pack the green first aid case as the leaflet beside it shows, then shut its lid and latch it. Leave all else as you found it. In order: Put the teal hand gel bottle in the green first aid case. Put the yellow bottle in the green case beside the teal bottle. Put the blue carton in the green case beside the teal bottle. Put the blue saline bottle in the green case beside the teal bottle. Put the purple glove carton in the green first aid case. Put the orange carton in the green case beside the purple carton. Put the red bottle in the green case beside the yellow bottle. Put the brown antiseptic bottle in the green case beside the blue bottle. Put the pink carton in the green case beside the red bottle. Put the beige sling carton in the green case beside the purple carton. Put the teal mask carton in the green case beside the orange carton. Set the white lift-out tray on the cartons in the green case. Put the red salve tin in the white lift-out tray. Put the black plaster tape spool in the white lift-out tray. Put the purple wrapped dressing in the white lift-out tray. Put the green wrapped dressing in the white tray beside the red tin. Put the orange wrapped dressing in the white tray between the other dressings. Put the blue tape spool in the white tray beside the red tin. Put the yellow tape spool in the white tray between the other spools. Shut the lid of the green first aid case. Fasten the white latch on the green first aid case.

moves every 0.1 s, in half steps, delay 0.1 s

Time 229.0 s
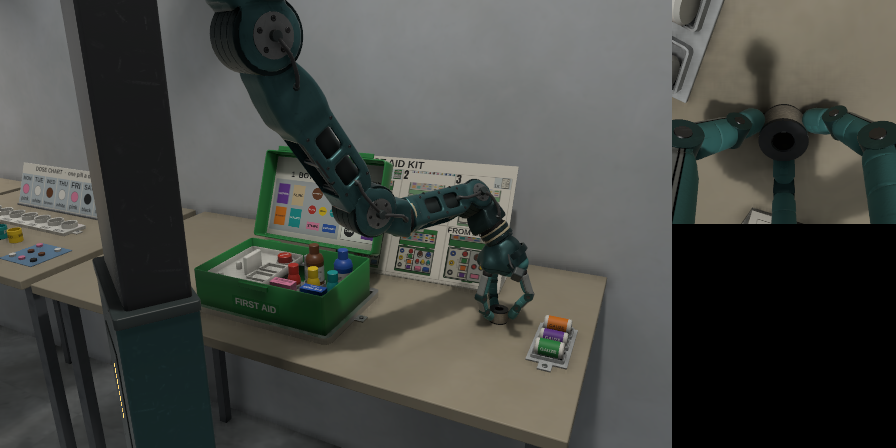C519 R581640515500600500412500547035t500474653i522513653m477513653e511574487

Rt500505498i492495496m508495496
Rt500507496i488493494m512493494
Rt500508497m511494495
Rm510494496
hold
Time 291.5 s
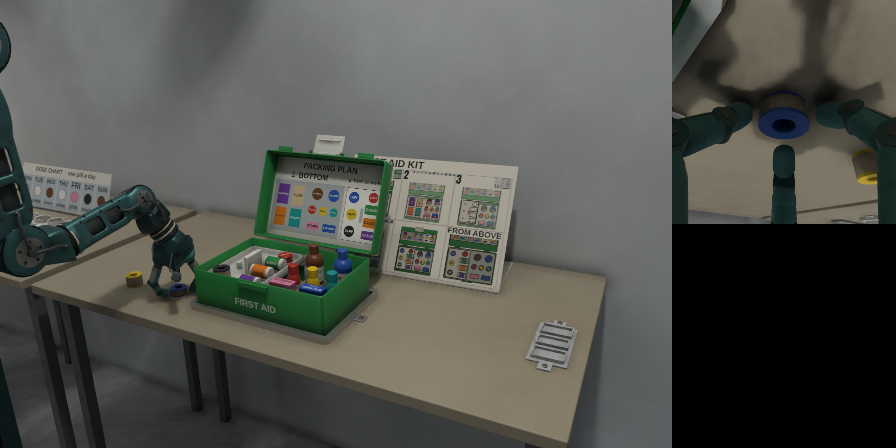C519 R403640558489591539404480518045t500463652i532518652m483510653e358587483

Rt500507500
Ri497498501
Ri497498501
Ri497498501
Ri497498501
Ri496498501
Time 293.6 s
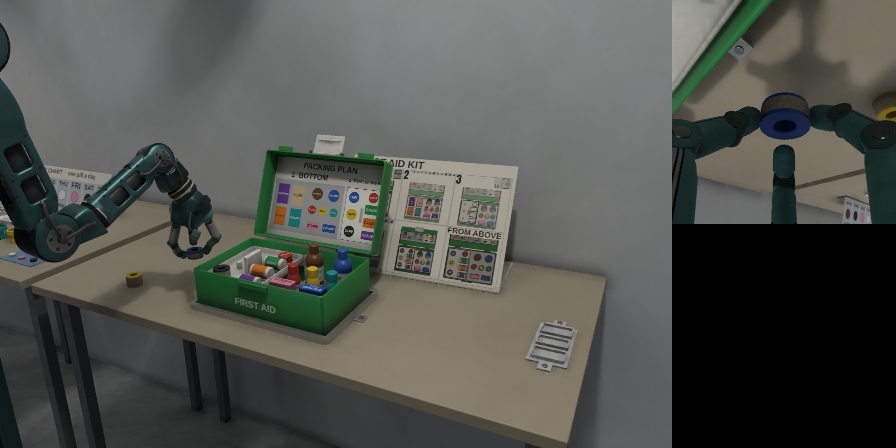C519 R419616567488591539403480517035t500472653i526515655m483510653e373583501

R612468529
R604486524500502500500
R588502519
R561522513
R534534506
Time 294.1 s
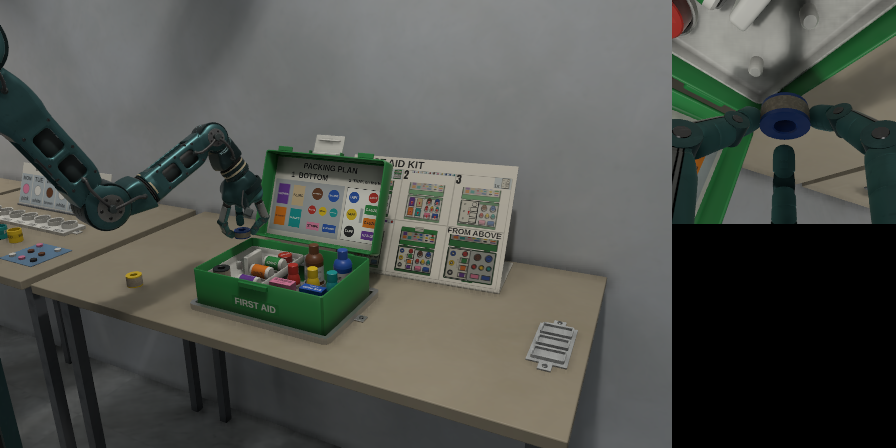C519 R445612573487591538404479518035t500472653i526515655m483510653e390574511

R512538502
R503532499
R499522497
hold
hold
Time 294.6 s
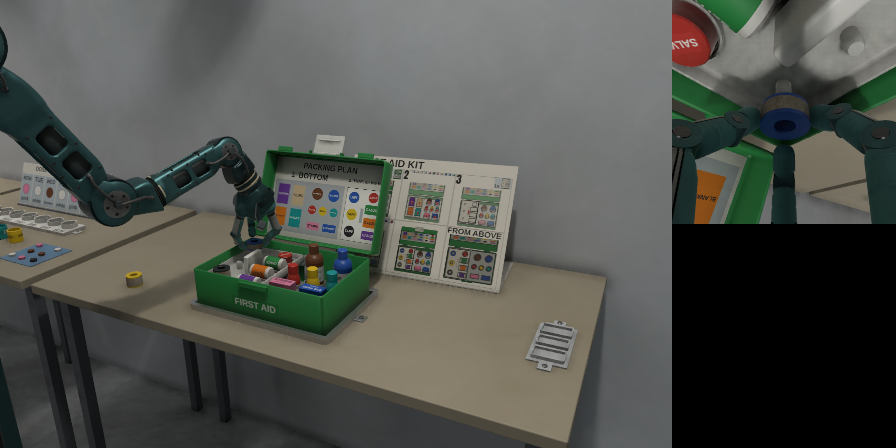C519 R447619574488591539404480518035t500472653i526515655m483510653e390574511

hold
R499502502499500497500
R501506503497500497500
R499514502
R499520502
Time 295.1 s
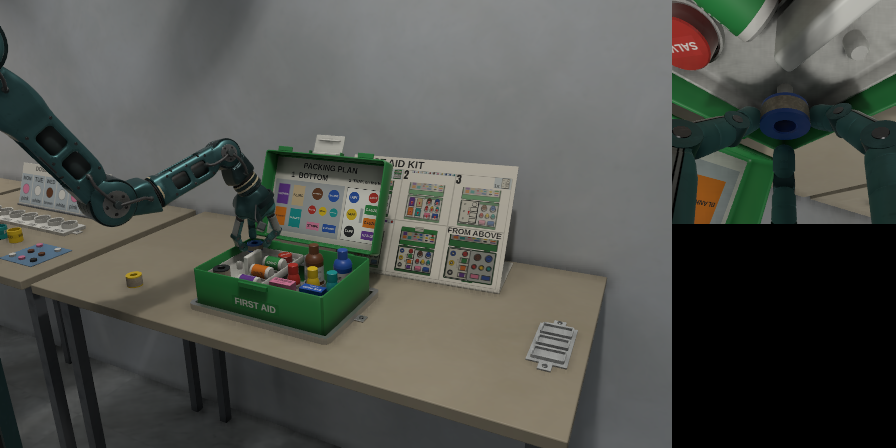C519 R448621574489592537404481519035t500472653i526515655m483510653e389574511

R500522500
R500520500
R500514500
R500512500
R500506500
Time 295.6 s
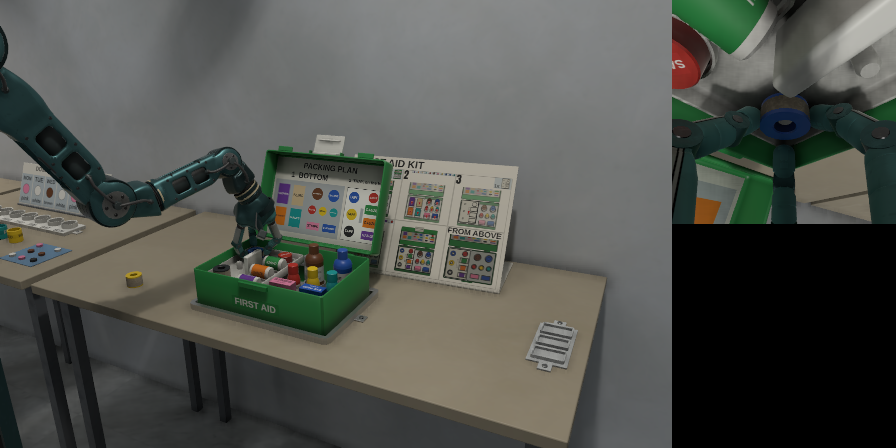C519 R448625574489592537404481519035t500472653i526515655m483510653e389575511

hold
hold
Rt500494499i505503500
Rt500495499
hold
Rt500495500i504502500
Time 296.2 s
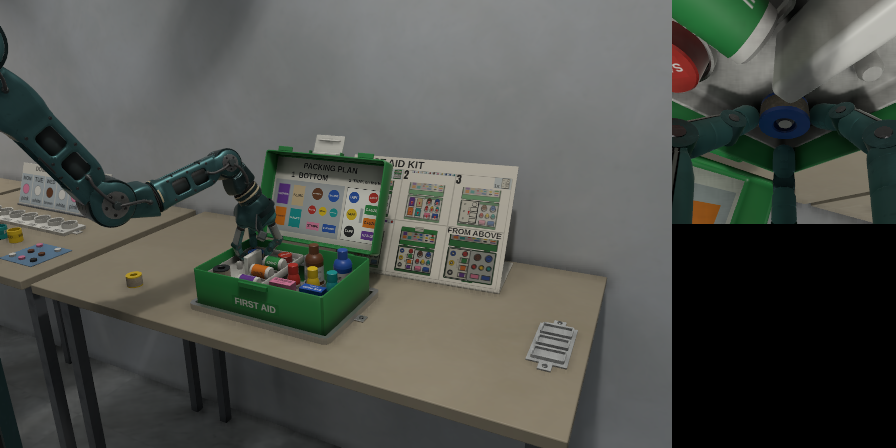C519 R448625574489592537404481519041t500467652i529517654m483510653e389575511

Rt500497501
hold
Ri501500500
Ri499500500
Ri498499500
Ri497498500
hold
Rt500501500i500500499
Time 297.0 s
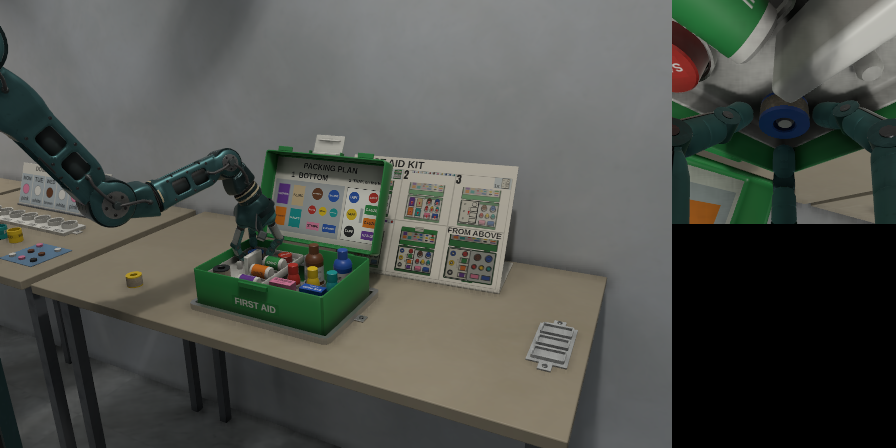C519 R448625574489592537404481519043t500464653i529517654m483510653e389575511

R500498500t500504499i499499498m489506500
R500482500t500499499i504502498m484509500
R500462500t500492499i509505499m481511500
R500442500t500491500
R496434501498498499500
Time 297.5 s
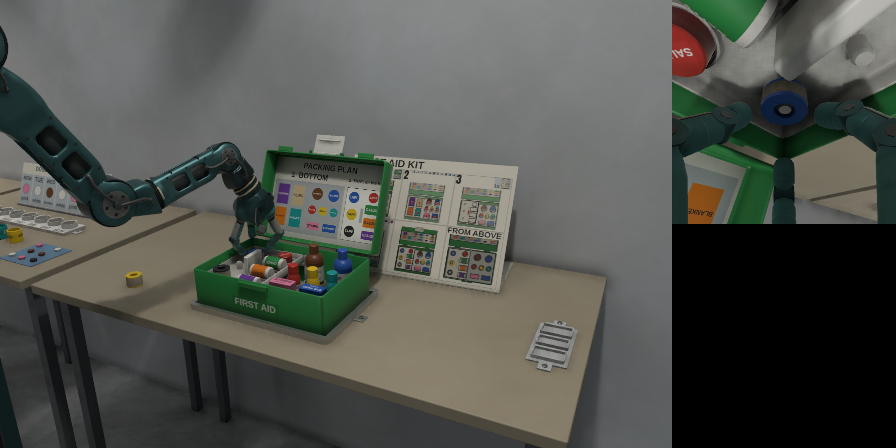C519 R448619574489592537404481519063t500459652i534520652m466520653e389574511

R477444501495492496500
R450462499492482493500
R417482497487470489500
R392492497484460484500
R376504495484454484500
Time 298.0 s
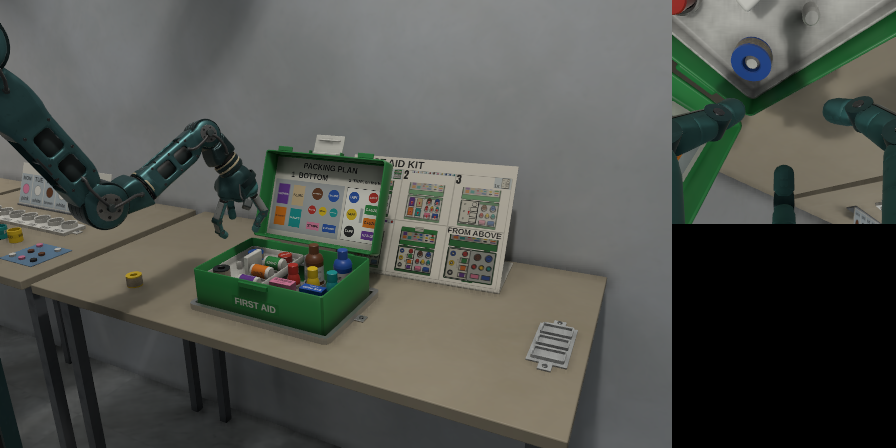C519 R432610573491596527400490501069t500457653i537521652m463521653e381578511

R370512493486448485500
R370518493485444487500
R370522493485442487500
R370524493487440489500
R370528493488436490500
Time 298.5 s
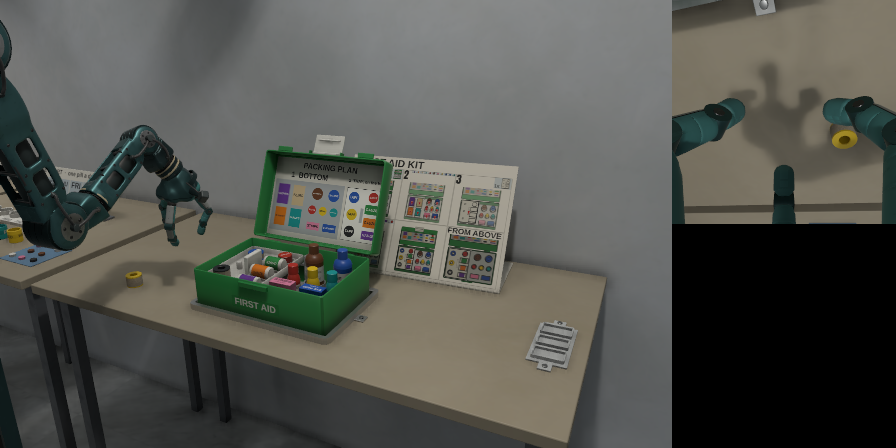C519 R398614571495599510412500453069t500457653i537521652m463521653e364584501

R375532492490432491500
R381538492490434493500
R400544492491442495500
R422548494493454496500
R455544496496472499500
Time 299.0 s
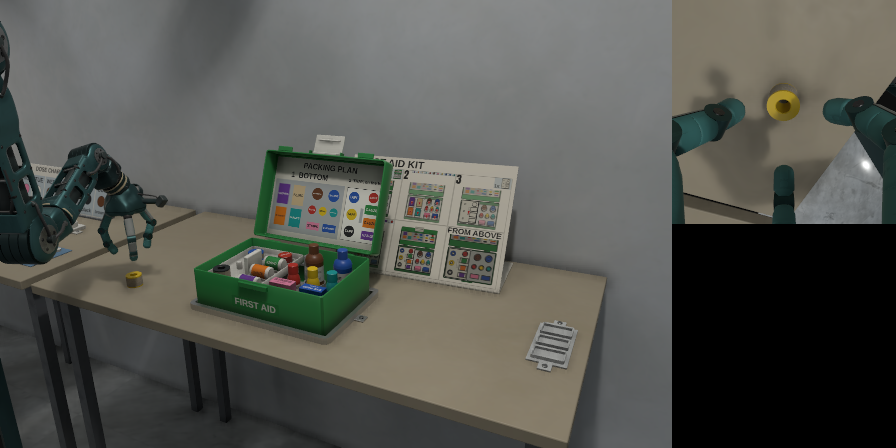C519 R369626569501600500451500413069t500457653i537521652m463521653e357587491

R480538498500488500500
R496522501
R500508500
hold
hold
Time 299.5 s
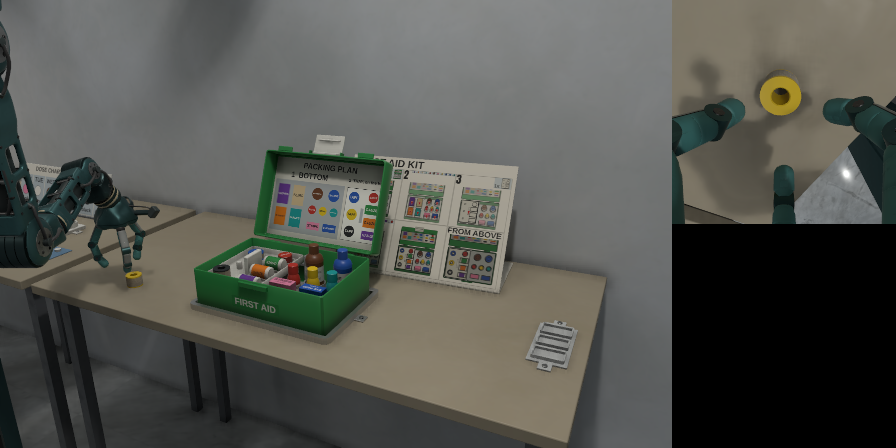C519 R368630568500600500453500412069t500457653i537521652m463521653e357587489

Rt500506500i495497500m495503500
hold
hold
hold
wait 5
R505516504
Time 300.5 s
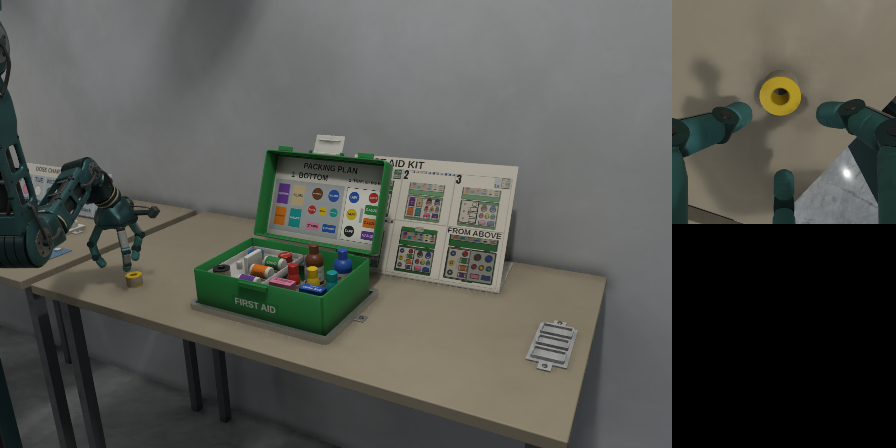C519 R368630568500600500453500412065t500463653i532519652m458524653e357587489

R510532507
R509538505499500502500
R501536503
R498530499
R498522499
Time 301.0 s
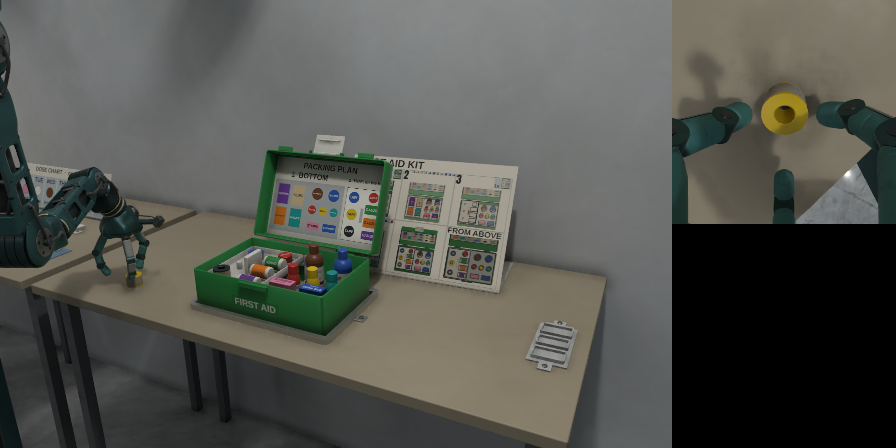C519 R369638570499600500453499412065t500463653i532519652m458524653e357587489

R501512498
hold
hold
hold
Rt500507500i497498501
hold
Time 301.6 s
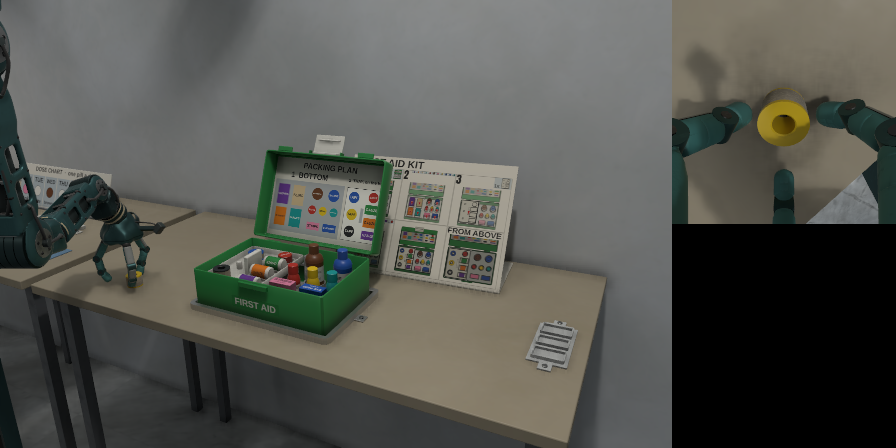C519 R369640569499600500453500412064t500464653i532518652m458524653e357587488

Rt500506500i497498501
Ri496497500
Rt500501500i495497500
Ri495497500
Ri495497500
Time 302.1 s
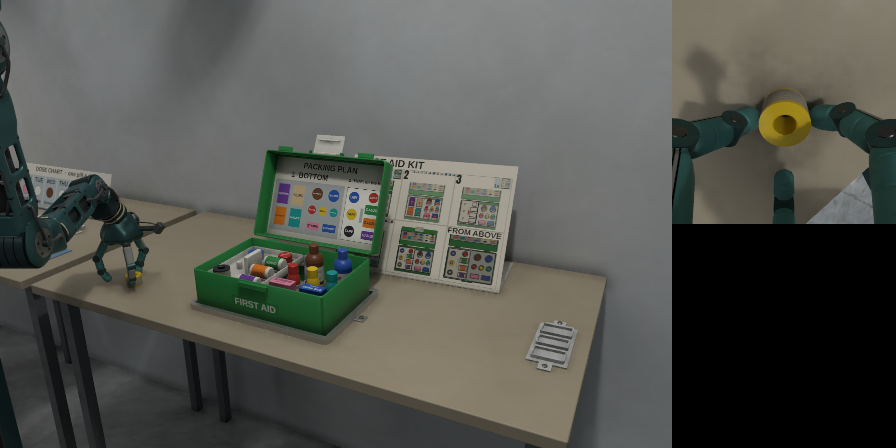C519 R369640569499600500453500412055t500470653i526515653m458524653e357587488

Rt500501500i494497499
Ri494497499
Rt500503499
Rt500504499
Rt500505498
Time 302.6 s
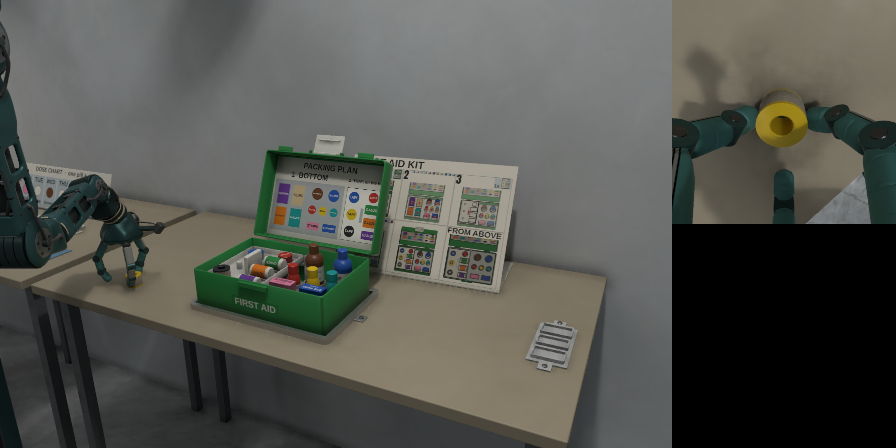C519 R369640569499600500453500412054t500470653i524514654m458524653e357587488

R500498500t500506498
R500482500
R502462501
R515446500500506500500
R535440496498514499500
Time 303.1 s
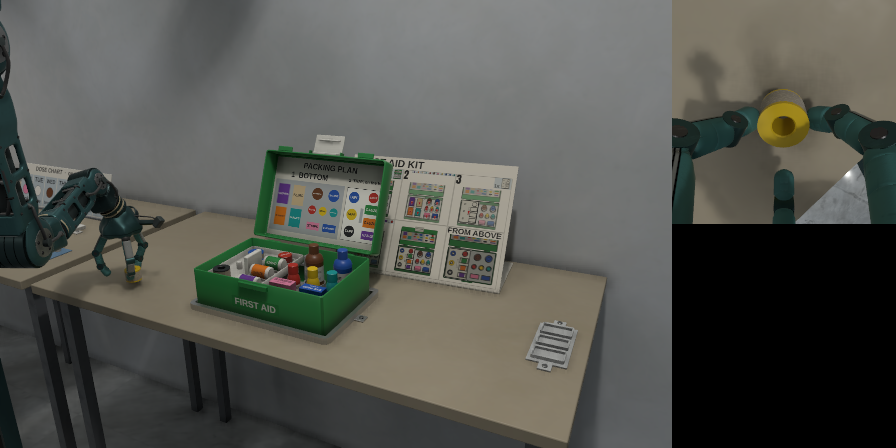C519 R370633569499600500452500412054t500471652i524514654m458524653e357587489

R566438491498528499500
R594442488498538499500
R614446485500544500500
R623452482501546498500
R627456481499546497500
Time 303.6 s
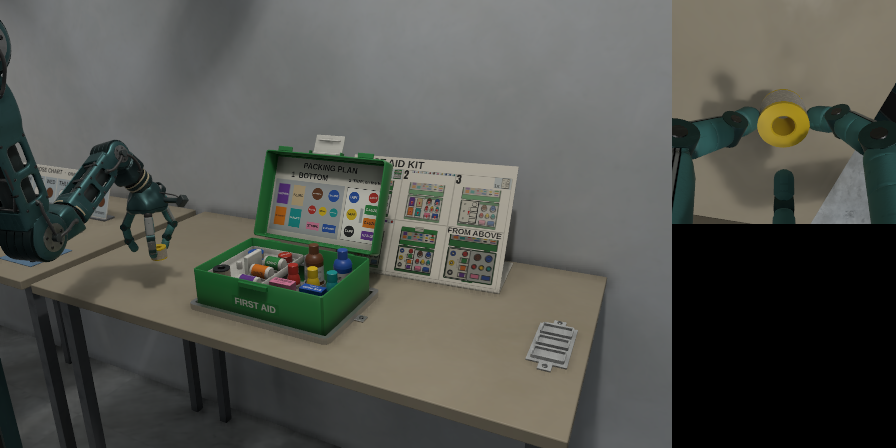C519 R394618566499600500426500433054t500471652i524514654m458524653e362585496

R628462479499544497500
R628466479499542497500
R628472479499538497500
R617482480499532497500
R600494483501524498500
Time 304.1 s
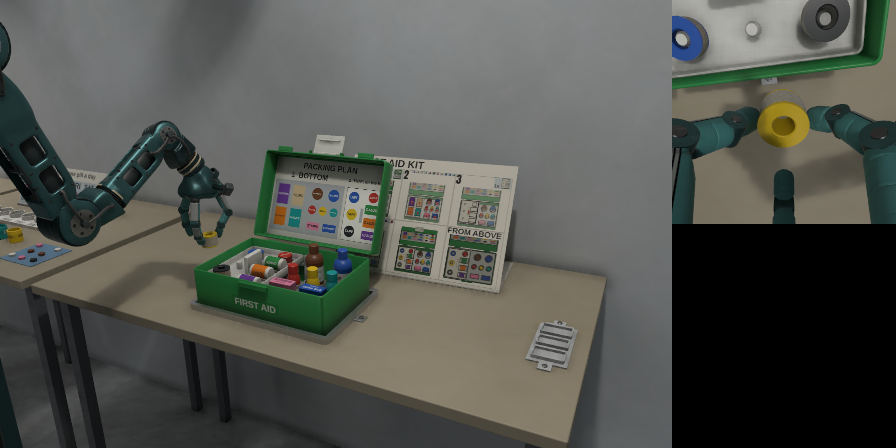C519 R427610561500600499407500463054t500471652i524514654m458524653e376581506

R569514488501516498500
R540532494501508498500
R516540497
R503536499
R498522499
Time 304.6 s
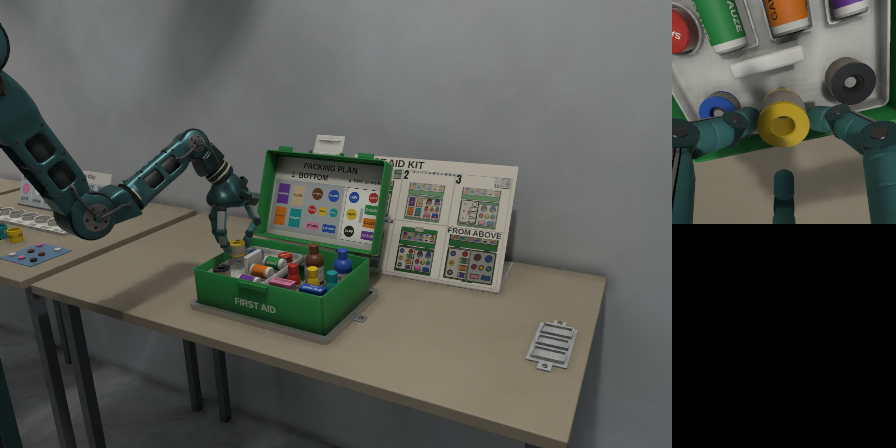C519 R437617559500600500405500470054t500471652i524514654m458524653e379580507

hold
hold
R500498500500502500500
hold
hold
R502504501497500501500
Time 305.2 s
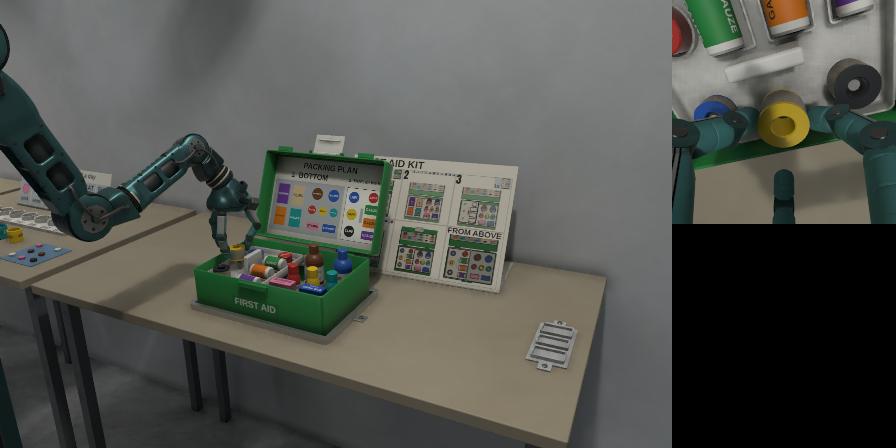C519 R437618559500600500404500471054t500471652i524514654m458524653e379580506

R506508502496498501500
R506516502496498501500
R502522501
R500524500
R498520499
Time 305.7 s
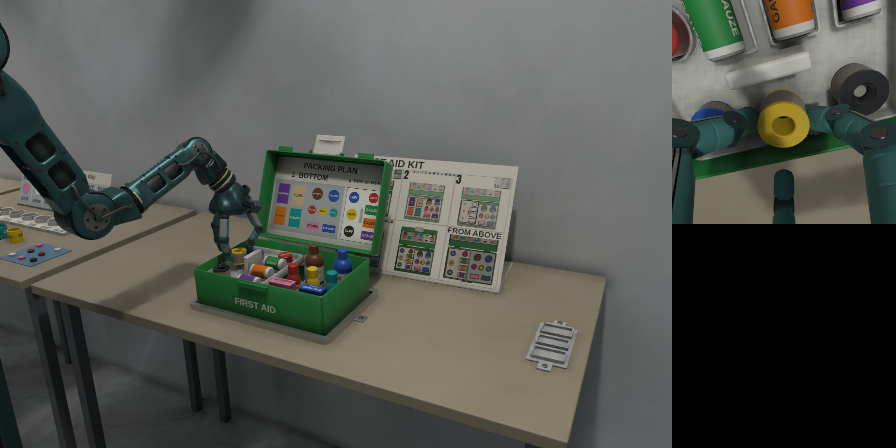C519 R438622559500600497405499470054t500471652i524514654m458524653e379580507

R500516500
R500512500
R500508500
hold
hold
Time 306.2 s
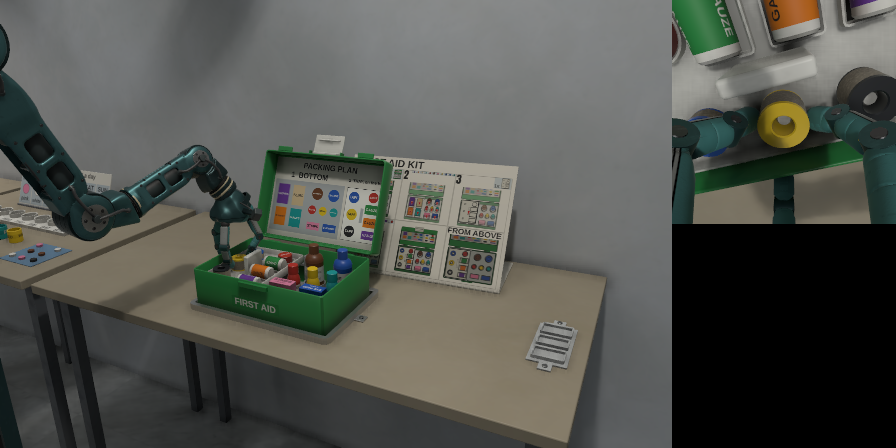C519 R438625559500600497405499470054t500471652i524514654m458524653e379580507

Rt500493500i504502500
Rt500494499i504502499
hold
Rt500496500i504502500
Rt500499501
Rt500500501i502501500
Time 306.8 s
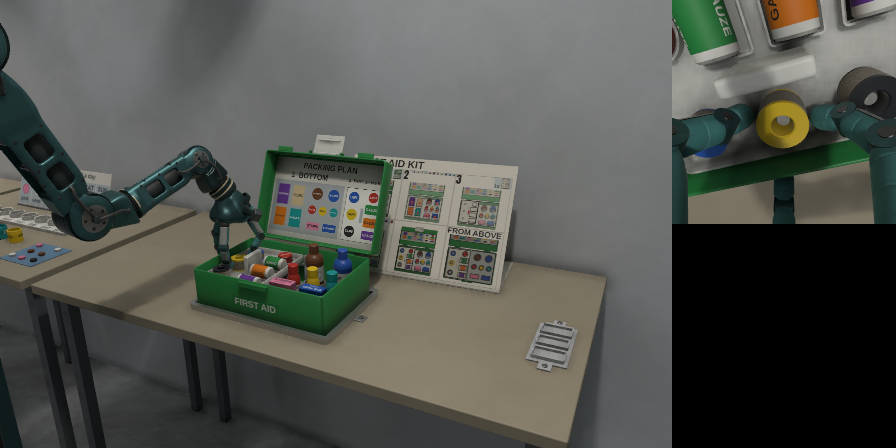C519 R438625559500600497405499470062t500464652i529517654m458524653e379580506

hold
Rt500501500
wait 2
R500472500t500492500i508505499m504498500
R502440501500502500500t500486500i513507499m499500500
R515402511503514499500t500483500i515509499m496502500
R531378520506528500500
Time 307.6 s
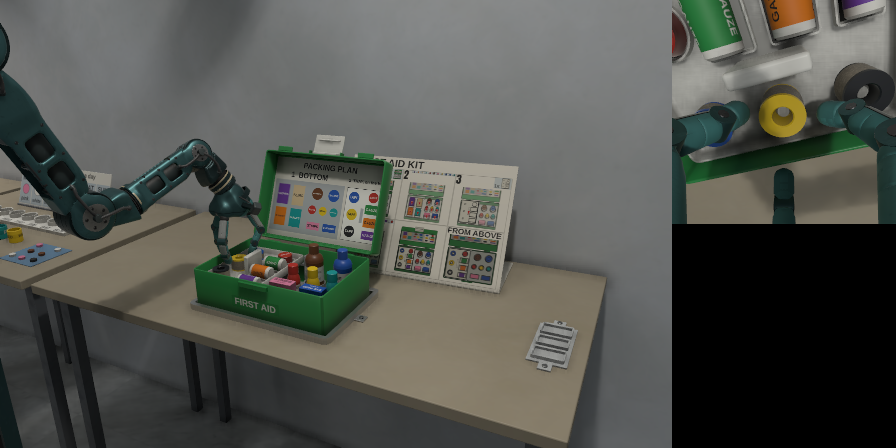C519 R438617559500600497404499472073t500455652i538522653m459523653e381578509

R552364535516550501500
R566364544525568501500m498501500
R569380547533578502500
R564398543537582503500
R558418537541582502500
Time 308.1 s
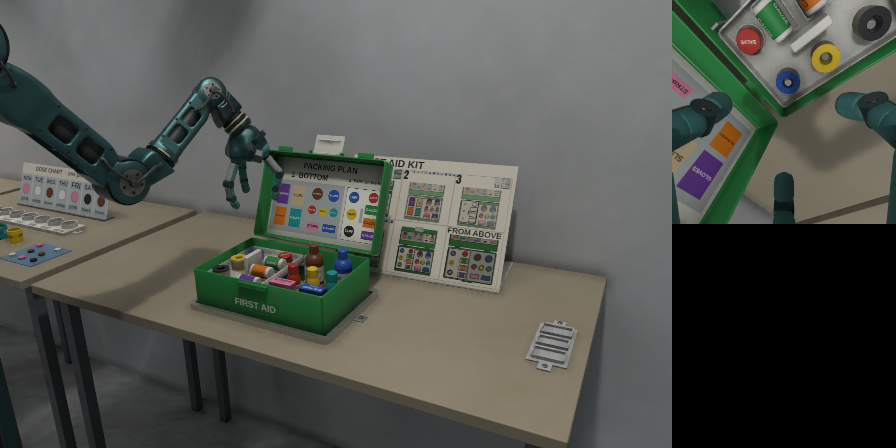C519 R453585570503598518403498525089t500447652i546526652m455526653e398562524

R554428536543582503500
R549438536545580504500
R551442539547580504500
R553448544550578507500
R555450546552576508500
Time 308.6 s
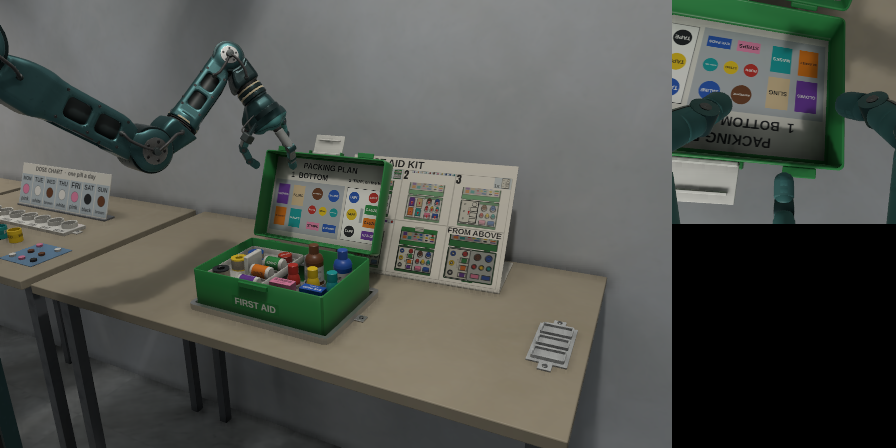C519 R469566582526584548449469580089t500447652i546526652m455526653e406550530

R553452544555572511500
R551454543557572514500
R545460537557572518500
R536466532554570521500
R526476525552570527500
